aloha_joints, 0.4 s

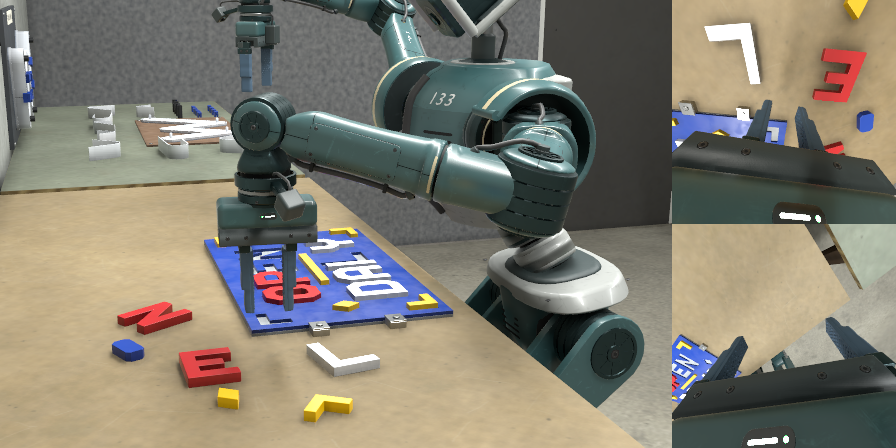R joints 21 121 -3 100 -57 103 -142, 301 -474 230, 0 0 -100, -51 -86 0, 110. L joints 89 65 -76 96 -89 103 -66, 460 369 64, -1 0 -100, 99 -12 0, 34. Torso joints 248. Base. Camera 670 1396 422, -27 -93 -25, -96 27 0
[1.546, 1.132, -1.320, 1.668, -1.553, 1.802, -1.159, 0.31, 0.366, 2.115, -0.049, 1.750, -0.995, 1.800, -2.480, 1.00, 0.248, 0.000, 0.000, 0.000]

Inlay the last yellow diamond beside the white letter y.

[1.583, 1.069, -1.373, 1.270, -1.625, 1.775, -1.574, 0.31, 0.366, 2.115, -0.049, 1.750, -0.995, 1.800, -2.480, 1.00, 0.248, 0.000, 0.000, 0.000]
